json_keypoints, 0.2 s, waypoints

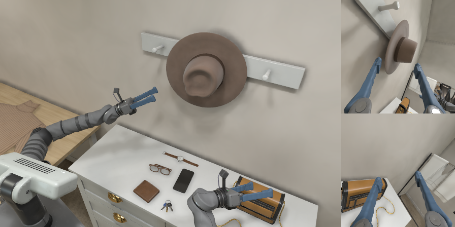R 664 -374 335, 86 -49 -14, -31 -72 62, 100. L 693 225 492, 66 -62 43, -75 -62 26, 100. Camera -10 -525 1201, 58 52 -63, 67 -74 0
{"right": {"points": [561.0, -314.7, 352.3, 682.9, -330.4, 298.3, 645.4, -417.1, 372.6]}, "left": {"points": [614.4, 299.6, 440.9, 648.7, 188.5, 507.8, 738.0, 262.3, 477.1]}}

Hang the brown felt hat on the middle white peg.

{"right": {"points": [561.2, -314.4, 352.3, 683.0, -330.3, 298.2, 645.3, -417.0, 372.5]}, "left": {"points": [571.7, 296.5, 437.1, 603.5, 184.1, 503.9, 695.4, 258.2, 473.8]}}
